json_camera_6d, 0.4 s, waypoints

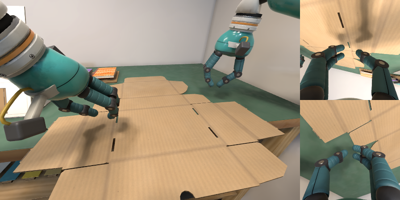R 217 -59 384, -10 80 59, -96 -23 16, 10, tips 0 -14 144, 12 14 146, -12 14 145. L -107 23 254, 23 47 85, -97 15 19, 27, tips 0 23 146, 12 -21 146, -12 -22 147. Base. Head -9 30. Camera 1052, 0 -87 -50
{"right": {"position": [0.217, -0.059, 0.384], "rotation": [-0.263, 0.548, -0.795, -0.960, -0.235, 0.155], "gripper": 0.010, "thumb": [0.000, -0.014, 0.144], "index": [0.012, 0.014, 0.146], "middle": [-0.012, 0.014, 0.145]}, "left": {"position": [-0.107, 0.023, 0.254], "rotation": [0.036, 0.870, -0.492, -0.972, 0.146, 0.186], "gripper": 0.027, "thumb": [0.000, 0.023, 0.146], "index": [0.012, -0.021, 0.146], "middle": [-0.012, -0.022, 0.147]}, "base": [0.000, 0.000, 0.000], "head": [-0.165, 0.522]}

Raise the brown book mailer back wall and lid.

{"right": {"position": [0.215, -0.069, 0.397], "rotation": [-0.374, 0.360, -0.855, -0.869, -0.459, 0.186], "gripper": 0.014, "thumb": [0.000, -0.016, 0.145], "index": [0.012, 0.015, 0.146], "middle": [-0.012, 0.015, 0.146]}, "left": {"position": [-0.021, 0.040, 0.214], "rotation": [0.087, 0.891, -0.445, -0.866, 0.289, 0.409], "gripper": 0.028, "thumb": [0.000, 0.023, 0.146], "index": [0.012, -0.022, 0.146], "middle": [-0.012, -0.022, 0.147]}, "base": [0.000, 0.000, 0.000], "head": [-0.163, 0.521]}
